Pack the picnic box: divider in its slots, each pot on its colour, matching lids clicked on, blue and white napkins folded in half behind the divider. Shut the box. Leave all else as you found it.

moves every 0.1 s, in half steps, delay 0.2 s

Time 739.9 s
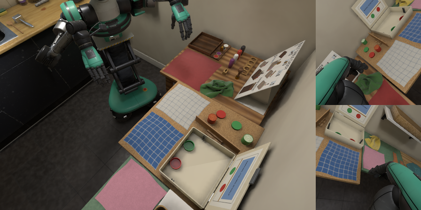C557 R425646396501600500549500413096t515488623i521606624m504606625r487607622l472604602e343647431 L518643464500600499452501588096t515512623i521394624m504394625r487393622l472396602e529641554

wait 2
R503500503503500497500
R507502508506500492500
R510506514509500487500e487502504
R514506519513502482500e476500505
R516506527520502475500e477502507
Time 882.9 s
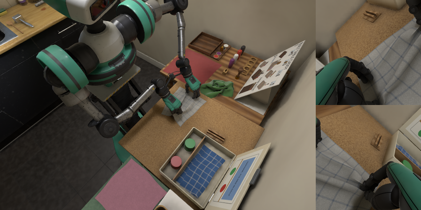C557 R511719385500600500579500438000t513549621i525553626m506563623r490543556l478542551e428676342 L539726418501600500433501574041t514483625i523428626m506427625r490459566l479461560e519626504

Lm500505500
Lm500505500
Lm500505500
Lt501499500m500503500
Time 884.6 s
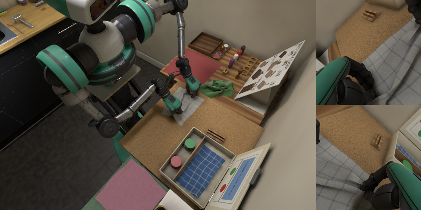C557 R511719385500600500579500438000t513549621i525553626m506563623r490543556l478542551e428676342 L539726418500600500433500574005t516461624i523436625m506447625r490459566l479461560e519626504

Lt499497500m500499500
Lt500496500
Lt500495500
Lt500495500
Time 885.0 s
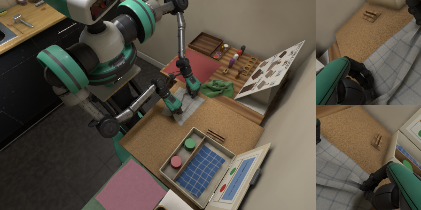C557 R511719385500600500579500438000t513549621i525553626m506563623r490543556l478542551e428676342 L539726418500600499433501574004t515459624i524433625m506448625r490459566l479461560e519626504

Lt500495500
L500492500t500494498i500503499m500503499
L501476498t501485493i499508498m500508496r500500498l500500498
L503462495t502476489i498514496m499514493r500500497l501500497
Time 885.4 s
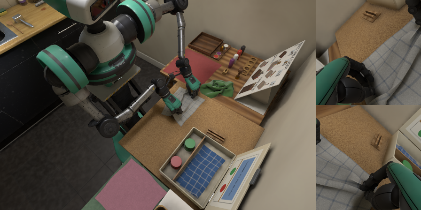C557 R511719385500600500579500438000t513549621i525553626m506563623r490543556l478542551e428676342 L539726418500600500433500574001t515456625i524433625m506446626r490459566l479461560e519625504

L501458496t502478490
L499470498502500501500t501482492i499507498m498512494r500500497l501499497
L500486500t500486492m498510495r500500497
Lt500487493l500500498
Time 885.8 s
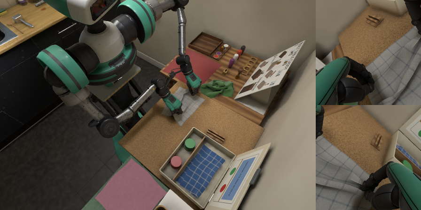C557 R511719385500600500579500438000t513549621i525553626m506563623r490543556l478542551e428676342 L539719417500600500433500574000t518449622i523440624m507450624r490459563l479461557e520619504

Li499507498m500505498r500500497l500500498
Lt499494497i500504499m500502500l500500498
Lt498502501i501499501m501497502r500499497l500499498
Lt498505501i501498501m501496502r500499497l500499498
Lr500499499l500499499
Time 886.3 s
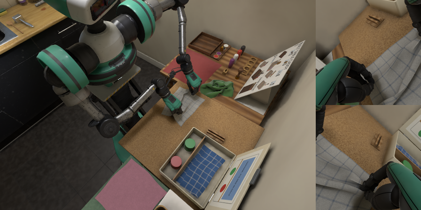C557 R511719385500600500579500438000t513549621i525553626m506563623r490543556l478542551e428676342 L539718417500600501433499574000t517448622i523439624m505455623r490460559l479460554e520619504

Lm500497501l500500501
Lr500500502
hold
Ll501500501
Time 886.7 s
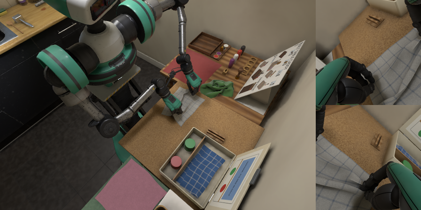C557 R511719385500600500579500438000t513549621i525553626m506563623r490543556l478542551e428676342 L539718417500600501433499574000t518450622i524437625m506454623r490459559l478460553e520619504

Lr500500501
hold
Ll500500501
Li499500500
hold
hold
Li500501500
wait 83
L492502507498498499500t497503501
L484504511497498497500t497511503i500497500m501490503r500500502l500501501
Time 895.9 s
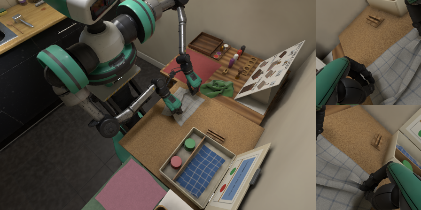C557 R511719385500600500579500438000t513549621i525553626m506563623r490543556l478542551e428676342 L539718417500600501433499574000t518450622i523438625m506454623r490459560l479460555e520619504

L479508514497496497500t497521503i500492500m501482503r499500503l501502503
L479508514t498525503i500489500m501477503r499500504
L479506514497496497500t498523501m500484500r500500502l501501503
L481506514m500488500r500500502l500500502
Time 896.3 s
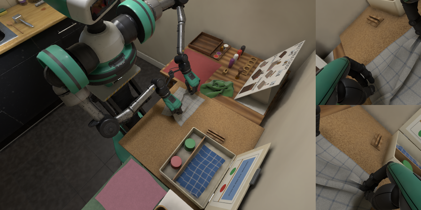C557 R511719385500600500579500438000t513549621i525553626m506563623r490543556l478542551e428676342 L536719420502600499431502573011t516463624i523433625m506442625r490459562l479461557e519617504

L484510511497498497500r500500502
L488516508
L493520504r500501501
L499524502
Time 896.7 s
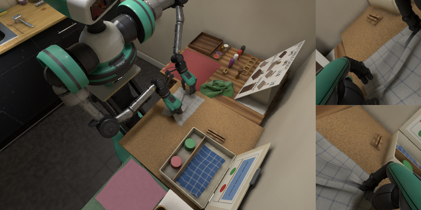C557 R511719385500600500579500438000t513549621i525553626m506563623r490543556l478542551e428676342 L533721422504600497430505572039t515480625i523426625m507427626r490459565l479461559e519618505

L500524500
L498522501
L498514501
hold
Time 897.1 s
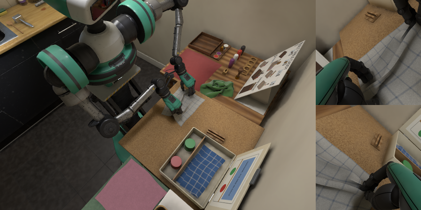C557 R511719385500600500579500438000t513549621i525553626m506563623r490543556l478542551e428676342 L532726422504600497430505571040t514481625i523426625m507426626r490460566l479461559e519622505

Lt502500500
hold
Lt503501500
hold
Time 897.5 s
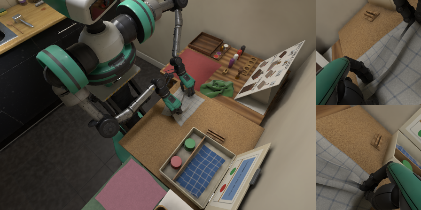C557 R511719385500600500579500438000t513549621i525553626m506563623r490543556l478542551e428676342 L532726422503600497430504572039t514480624i523426625m507426626r490460566l479461559e519622505

hold
L502510499500498500500t503503501i500497500m500497500
Lt503510501i500492500m500492500
L502510499501500502500t504518500i500486500m500487499
Lt504526499i500483500m500483499
Lt504534497i500485500m500482499
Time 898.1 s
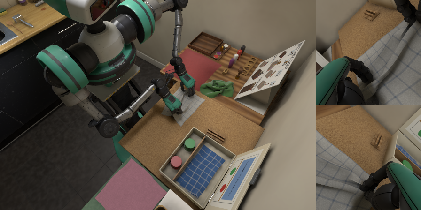C557 R511719385500600500579500438000t513549621i525553626m506563623r490543556l478542551e428676342 L532726422503600498430504571046t514482624i523421625m507421626r490460566l479461559e519622504

Lt504537495i500486500m500485500
L493510506t504533493
hold
Lt499499501i500498500
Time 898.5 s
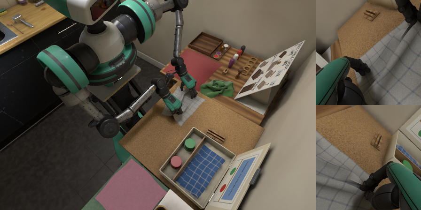C557 R511719385500600500579500438000t513549621i525553626m506563623r490543556l478542551e428676342 L532727422502600498430503571096t518517621i523400626m507400625r490460566l479461559e519623504

L502504499t496488505m500499501
Lt496486506
L502504499502500501500t497489504m499498501
Lt499490503i500501501m500504501
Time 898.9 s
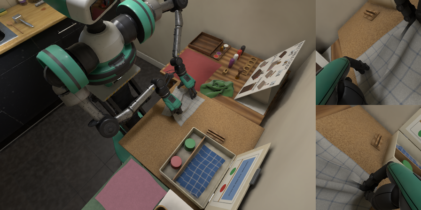C557 R511719385500600500579500438000t513549621i525553626m506563623r490543556l478542551e428676342 L532727422503600497430504571096t517517621i524398625m507400625r490460566l479461559e519623505

Lt499484504i500505501m500508500r500500497l500499498
Lt500477505i500509502m500512500l501500497
Lr500500497l501499497
Lt500480504r500500497l501499497
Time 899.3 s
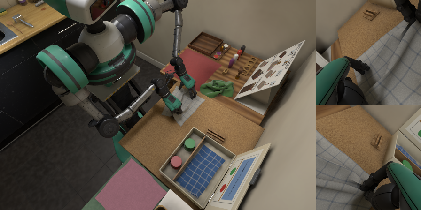C557 R511719385500600500579500438000t513549621i525553626m506563623r490543556l478542551e428676342 L532727422502600498430503571096t516512623i523401626m506401625r490460564l479461558e519623504

Lt500485503i500504500m500506500r500500497
Lt500490502i500502499m500502500l500500498
Lt500493501i500500499m500500501r500500497l500500498
Lt500495501m500499500
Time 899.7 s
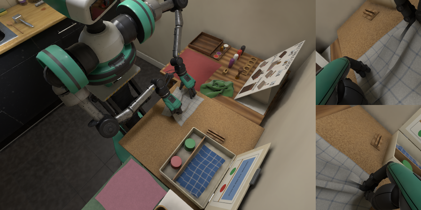C557 R511719385500600500579500438000t513549621i525553626m506563623r490543556l478542551e428676342 L532726422502600499430502571083t515506625i524405627m506410625r490460561l479460555e519622504

Lt500495501r500499499l500499499
Ll500500501
Lt500496500r500499502l500500502
Lt500497500i500499499r500500503l500501503
Lr500500503
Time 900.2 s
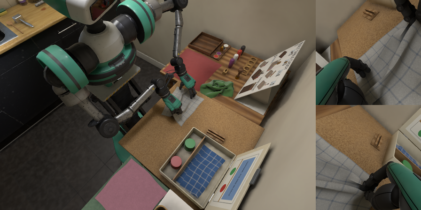C557 R511719385500600500579500438000t513549621i525553626m506563623r490543556l478542551e428676342 L532727422502600499430502572084t515507624i524405626m506410625r490459559l479460554e519623504

Lt500496501r500500503l501500502
Lt500495501i500501500m500499501l501500502
Li500501500r500500502
hold
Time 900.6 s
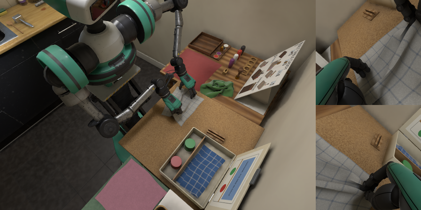C557 R511719385500600500579500438000t513549621i525553626m506563623r490543556l478542551e428676342 L532727422502600498430503572085t515508624i524405625m506411625r490459564l479460558e519623504

Ll500500501
hold
Lr500500501
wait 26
L502504499
L502494499
L502482499501500502500
L502472499
L500470500501500502500t500502500i500495500m500490500r500501501l500500501
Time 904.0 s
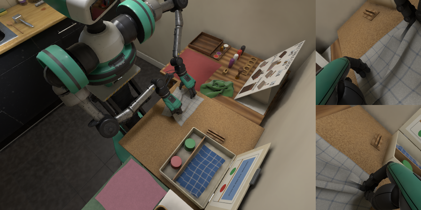C557 R511719385500600500579500438000t513549621i525553626m506563623r490543556l478542551e428676342 L532726422502600499430503571082t515505624i524406625m506410625r490459565l479460558e519621504

L500480500t500504500i500493500m500489500
hold
hold
hold
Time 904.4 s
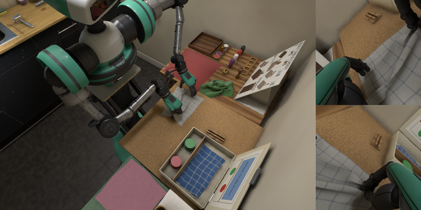C557 R511719385500600500579500438000t513549621i525553626m506563623r490543556l478542551e428676342 L532721422501600499430502571092t515507624i524400625m506400626r490460566l479461559e519617504

hold
Lt500499500i497501501m498499500
Lt501498500
Lt502485502i498500500
Lt502480503i500499500
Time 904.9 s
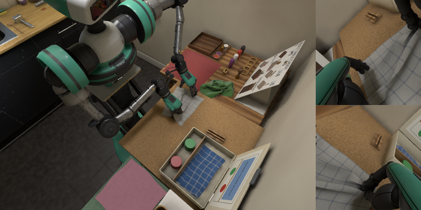C557 R511719385500600500579500438000t513549621i525553626m506563623r490543556l478542551e428676342 L533721422501600499430502571093t515507625i522398625m505398626r490460566l479460559e519617504

Lt502481502
Lt502481501i500499500
Lt502485500
Lt502488499
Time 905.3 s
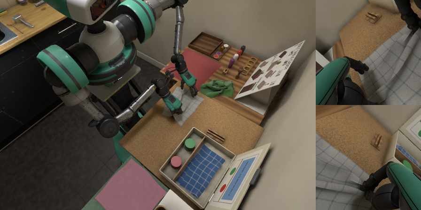C557 R511719385500600500579500438000t513549621i525553626m506563623r490543556l478542551e428676342 L533721422501600499430502571075t518488627i521398625m505398626r490460566l479460559e519617504

hold
hold
Lt500497499
Lt500497499
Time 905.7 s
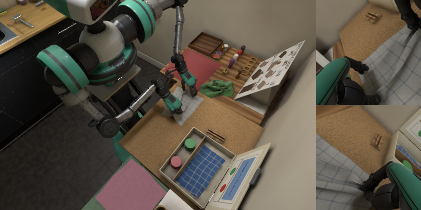C557 R511719385500600500579500438000t513549621i525553626m506563623r490543556l478542551e428676342 L533721422501600499430502571059t520472626i521398625m505398626r490460566l479460559e519617504

Lt500497499
Lt500497499
Lt500497499
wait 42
L492506502
L485510504502500501500
L487508504
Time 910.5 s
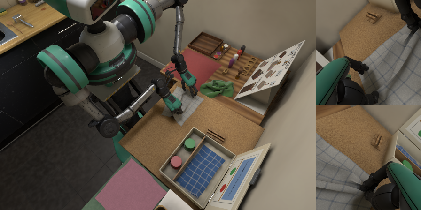C557 R511719385500600500579500438000t513549621i525552626m506563623r490543556l478542551e428676342 L532722422501600499430501571055t520468624i521398625m505398626r490460566l479460559e519617504

hold
hold
L500500500
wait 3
L500508500
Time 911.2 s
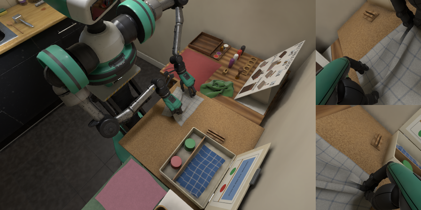C557 R511719385500600500579500438000t513549621i525552626m506563623r490543556l478542551e428676342 L530723423500600500430500571055t520468624i521398625m505398626r490460566l479460559e519618504

L500518500
L500522500
L500520500499500498500
L498514501
hold
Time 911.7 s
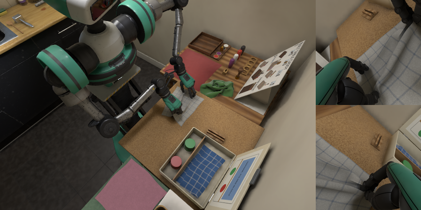C557 R511719385500600500579500438000t513549621i525552626m506563623r490543556l478542551e428676342 L531726423500600500430500572055t520468624i521398625m504398626r490460566l479460559e519622505

hold
Lt501500500
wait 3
Li500496498m500507500
Li501501500m499509500
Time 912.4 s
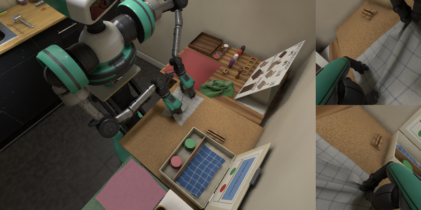C557 R511719385500600500579500438000t513549621i525552626m506563623r490543556l478542551e428676342 L530726423501600499430501572055t519467624i521398625m504398625r490460566l479460559e519622505

Li502509502
Li504509502m498509500
Li503509502m499509500
Li502509501m500509499
Li501509501m500509499
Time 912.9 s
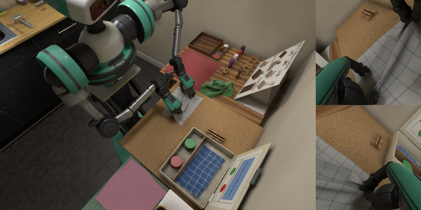C557 R511719385500600500579500438000t513549621i525552626m506563623r490543556l478542551e428676342 L530726422501600499430501572046t519468624i523406628m503408625r490460566l479460559e519622505

Li501509501m500509499
Li502509501m500508498
Li502509501m501508498
Li501509501m501508498
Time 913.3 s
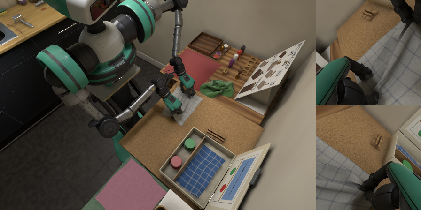C557 R511719385500600500579500438000t513549621i525552626m506563623r490543556l478542551e428676342 L531726422502600499430502571039t520469624i524412629m503419624r490460566l479460559e519622504

Lt500498500i500509501m501508498
Lm500507498
Lm500507498
Lm500506499
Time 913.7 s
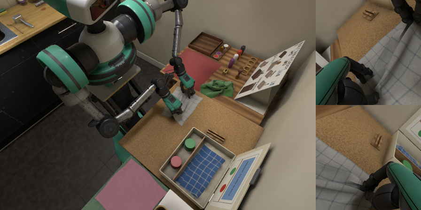C557 R511719385500600500579500438000t513549621i525552626m506563623r490543556l478542551e428676342 L531726422502600498430503571033t520470625i526414629m504429621r490460566l479460559e519622505

Lm500506499
Lm500506499
Lm500506499
Lm500506499
